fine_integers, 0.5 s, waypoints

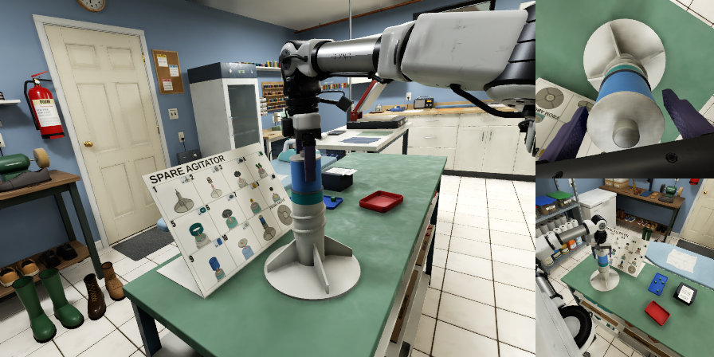R 573 340 248, 0 1 -100, -85 53 0, 88. Base. Camera 155 719 403, 80 -53 -29, -57 -81 -9
57331,33968,24806,-15209,27472,90,8750,0,0,0

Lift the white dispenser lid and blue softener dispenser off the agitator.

57346,33921,24508,-15197,27472,87,5950,-6,8,-1
